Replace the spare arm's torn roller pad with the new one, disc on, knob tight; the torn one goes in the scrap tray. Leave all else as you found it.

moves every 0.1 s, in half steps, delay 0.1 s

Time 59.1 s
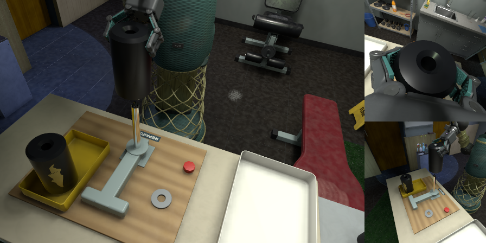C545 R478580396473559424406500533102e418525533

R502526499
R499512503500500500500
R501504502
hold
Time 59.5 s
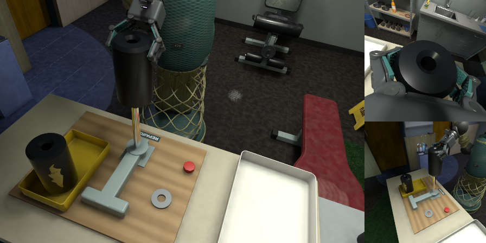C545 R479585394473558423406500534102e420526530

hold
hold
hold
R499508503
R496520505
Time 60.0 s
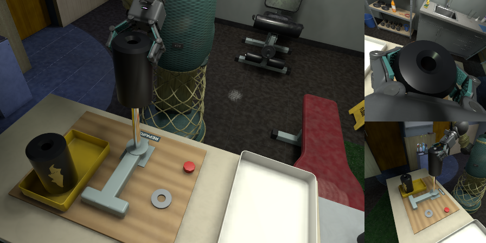C545 R479585394473558423406500534102e420526530

R496528505
R499528503
R501528502
R503530501
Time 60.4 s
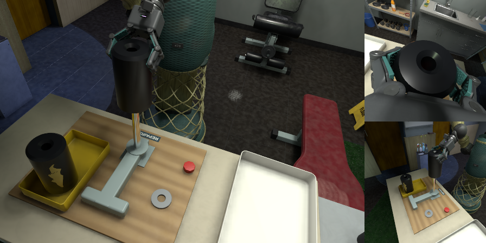C545 R478591395473558423406500534102e419527529

R501540502
R501556502
R500568500
R500576500
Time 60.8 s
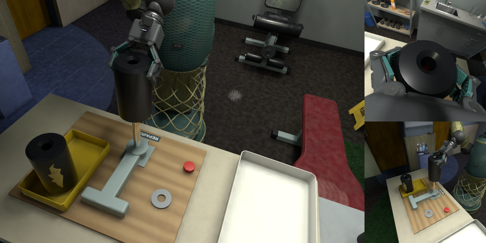C545 R478601395473558423406500533102e420528527

R501582502
R501580502
R501582502
R501582502
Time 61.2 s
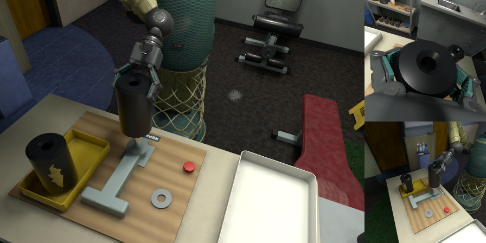C545 R478619395473558423406501534102e421532520

R501580502500500500500
R499572503
R499560503
R500542500
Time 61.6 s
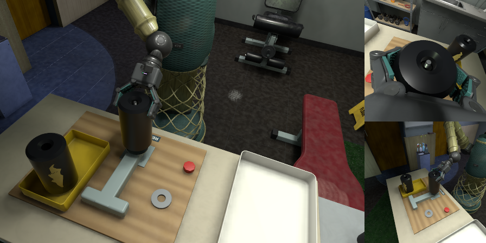C545 R479636395473558423406501533102e422538513

R501524502
R501514502
hold
hold
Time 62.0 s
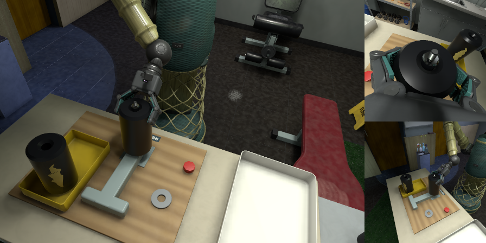C545 R479641395473558423406500534102e423540509

hold
R500498500
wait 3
R501500502500500500510
R501502502
hold
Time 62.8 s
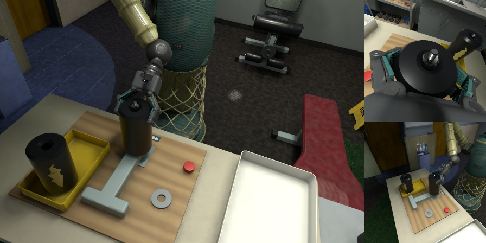C545 R479641395473558423406500534103e423540509

hold
hold
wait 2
R507476517
R514450533
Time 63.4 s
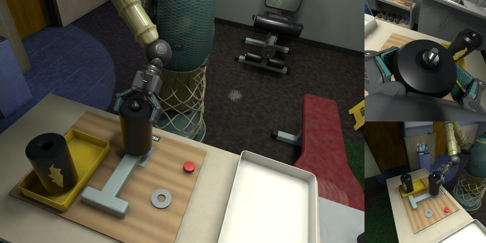C545 R479641395473558423406501534112e423540509

R524426544
R535416535500502500490
R551422497503504501500
R566434459501506502482
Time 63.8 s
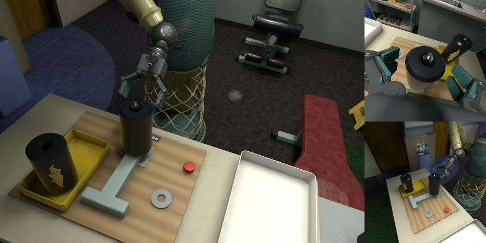C545 R483628402473558423406501534112e423533518

R573458433500506500500
R569478423500508500491
R558508418498508501500
R549540418498508501500
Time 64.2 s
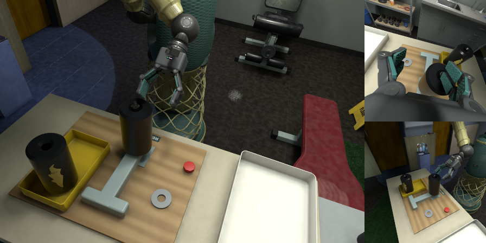C545 R498617390469559425408500539085e438534511

R533572427497508499500
R518590438497506499500
R509596445496506502500
R507598446496506502497
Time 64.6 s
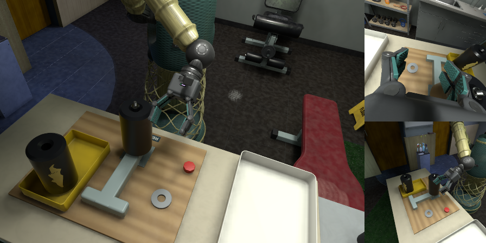C545 R505631375464558427410500544084e451545496

R508600448497504499500e543566445
R506600449497504499500
R501598452498504501500
R496594456498504501500
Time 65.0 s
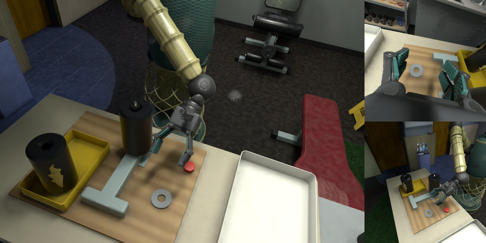C545 R507651363461557428412500548081e461560484

R493580467
R493558479
R491532489500500500500
R495514496
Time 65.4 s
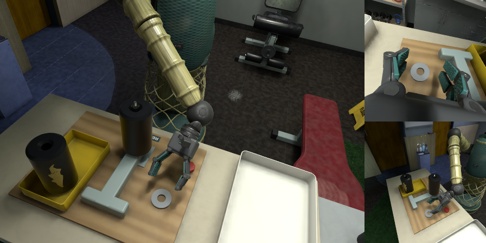C545 R506668356459557429413500550081e465573477

hold
hold
hold
hold
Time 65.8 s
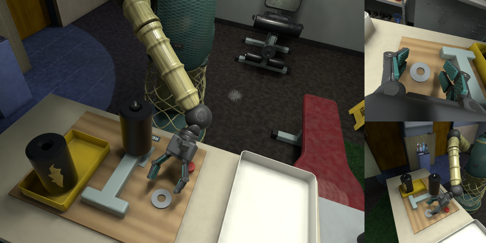C545 R506670355459557429413500550081e465574476

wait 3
R500500500
hold
hold
R498516492500500500497
R495534487
R493546483
R493544483498500501500
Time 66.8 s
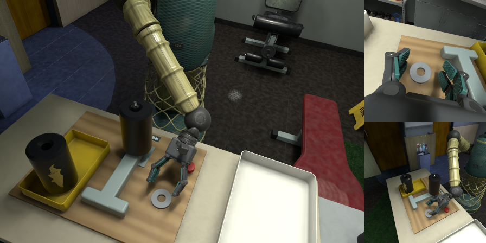C545 R505674353459557429413500550078e465577475

R493532488
R496524493
R498512496
hold
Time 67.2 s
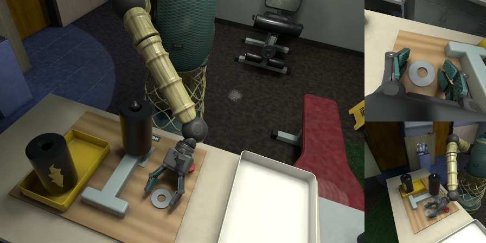C545 R504681351459557429414500550078e466583472

hold
R500500500500500500477
R500500500
hold
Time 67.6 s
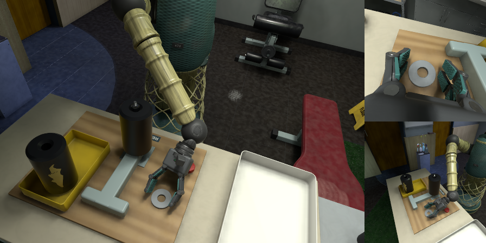C545 R504682350459556429413500550071e466583472

hold
hold
hold
R500470500
R501438502500498500500
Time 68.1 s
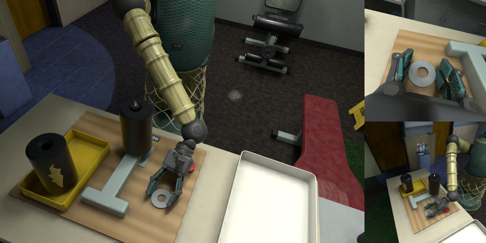C545 R504682350459557429413500550064e466583472

R498410508500494500500e483440528
R492400514500490500500
R488394520500484500500
R485394527502480499500
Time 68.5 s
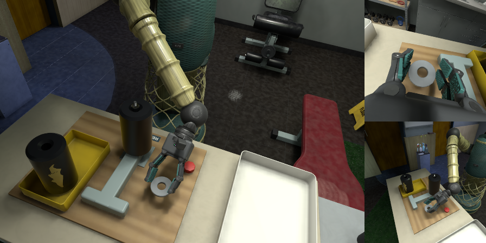C545 R503662352463556426411500545064e462572477

R483396532502478499500
R482400537500478500500
R477404545500478500500
R472408552500476500500
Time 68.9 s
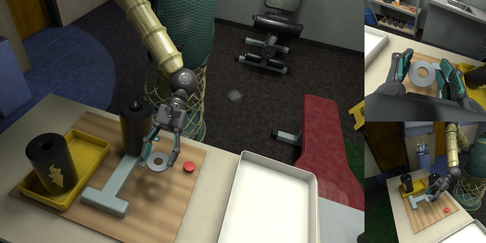C545 R499640360475556421405500530064e448556488

R466414562500476500500e418436575
R462424569502476499500
R461432574502476499500
R457440579500476500500
